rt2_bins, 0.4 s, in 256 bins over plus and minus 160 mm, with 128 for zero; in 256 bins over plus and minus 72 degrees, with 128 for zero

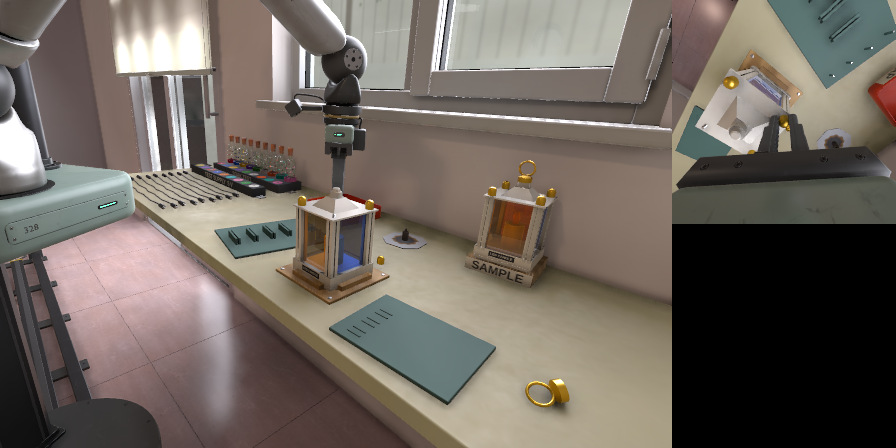R 551 243 888, 0 0 -100, -21 98 0, 14. Base. Camera 715 -400 1052, -23 91 -33, 96 26 5

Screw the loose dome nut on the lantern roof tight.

0 128 128 128 128 128 88 255 128 128 128
